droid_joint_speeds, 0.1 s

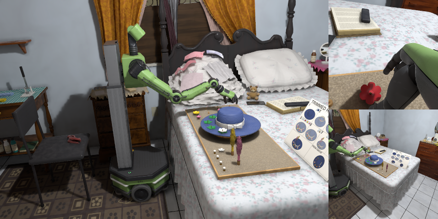R joints 45 4 68 -68 36, 744 -183 95, 23 30 -93, 86 -51 5, 44, tips 15 6 125, 15 87 125, 6 43 75, -10 40 66. Torso joints 534. Base. Camera 139 -2205 872, 5 93 -36, 99 -8 -7

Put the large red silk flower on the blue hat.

[0.03, -0.04, -0.43, 0.41, 0.00, 0.54, 0.000, 0.000, 0.000, 0.000, 0.000, 0.000, 0.000, 0.000, 0.000, 0.000, 0.000, 0.000, 0.000, 0.000, 0.000, 0.00]
